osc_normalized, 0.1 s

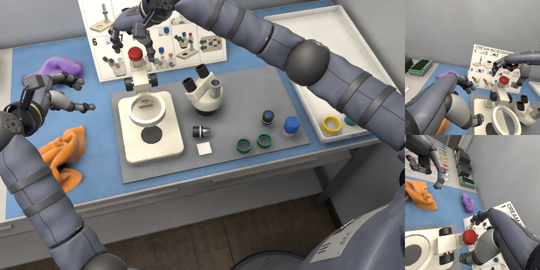R 733 17 1041, 0 0 -100, 89 46 0, 76, tips 15 3 125, 24 93 126, 6 95 125, -10 40 66, -21 39 60. L 687 184 1047, -9 -74 -67, -99 13 0, 56, tips 15 -12 124, 24 -82 125, 7 -82 125, -10 -40 66, -21 -39 59. Base. Camera 158 287 1671, 39 -34 -86, -63 -78 2

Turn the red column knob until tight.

[0.000, 0.000, 0.000, 0.000, 0.000, 0.000, -0.22, 0.000, 0.026, 0.003, -0.003, -0.040, -0.003, 0.000, -0.025, 0.001, 0.000, 0.000, 0.000, 0.000, 0.000, 0.000, 0.000, 0.000, 0.000, 0.000, 0.000, 0.000, -0.17, 0.000, 0.000, 0.000, 0.000, 0.000, 0.000, 0.000, 0.000, 0.000, 0.000, 0.000, 0.000, 0.000, 0.000, 0.000, 0.000, 0.000, 0.000]
